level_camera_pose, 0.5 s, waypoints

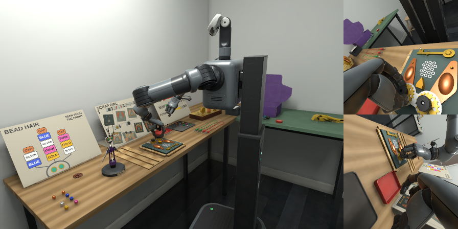R -32 460 1585, -39 90 20, -41 3 -91, 29, tips 17 15 108, 27 77 109, 6 44 74, -13 40 67. L -108 522 1310, -1 100 1, -96 0 -28, 18, tips 17 -31 123, 25 -65 125, 6 -65 124, -14 -43 56. Base. Camera 1378, -1 28 96, 100 4 0
R492615646461590520459503409029t500500500i500500500m500500500r500500500 L473630578499600501404500472018t500500500i500500500m500500500r500500500 B500500500

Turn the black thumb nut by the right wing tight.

R492615646461590520459503409028m500499499 L473630578499600500437500578003t500491497i500507498m500506499
